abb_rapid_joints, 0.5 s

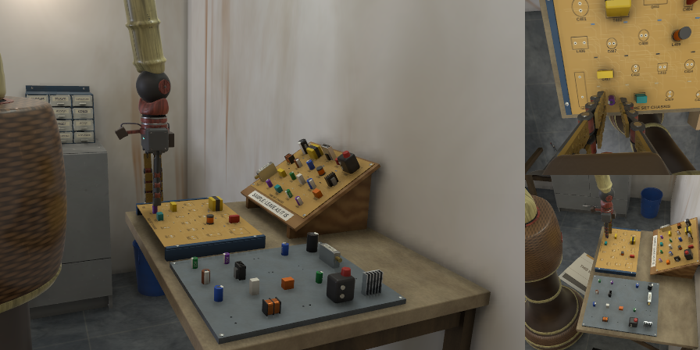R joints -9 23 51 95 -1 11 29, 467 70 64, 0 -1 -100, -32 -95 1, 23. Torso joints 413. Camera -152 -984 412, 67 71 -23, 73 -68 4
MoveAbsJ [-9.2,23.4,50.7,94.6,-1.5,11.0,29.5], vmax, fine, tool0;
g_MoveTo 22.7;
Set_torso [412.7];

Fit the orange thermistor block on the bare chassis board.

MoveAbsJ [4.2,20.4,49.6,97.3,-0.6,12.4,14.7], vmax, fine, tool0;
g_MoveTo 25.4;
